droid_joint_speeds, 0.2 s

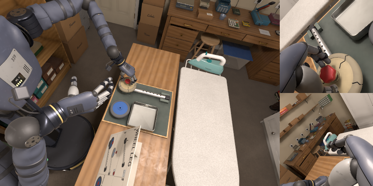R joints 40 27 -6 135 -113 76 -96, 439 -59 491, -2 96 -27, 100 4 7, 96, tips 15 -12 123, 21 106 124, 4 106 125, -13 107 122, -28 104 102. L joints 94 58 -124 109 44 -37 63, 535 250 109, -1 1 -100, -96 27 1, 45, tips 15 -17 124, 23 -77 125, 6 -76 125, -10 -41 66, -21 -40 59. Torso joints 795. Camera 576 -346 888, 5 55 -83, 99 8 11

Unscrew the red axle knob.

[-0.01, 0.00, 0.00, 0.00, -0.01, -0.01, 0.00, 0.00, 0.000, 0.000, 0.000, 0.000, 0.000, 0.000, 0.000, 0.000, 0.000, 0.000, 0.000, 0.000, 0.000, 0.000, 0.000, 0.50, -0.13, -0.70, -0.31, 1.29, 1.02, -1.86, 0.53, 0.000, 0.000, 0.000, 0.000, 0.000, 0.000, 0.000, 0.000, 0.000, 0.000, 0.000, 0.000, 0.000, 0.000, 0.000, 0.003]
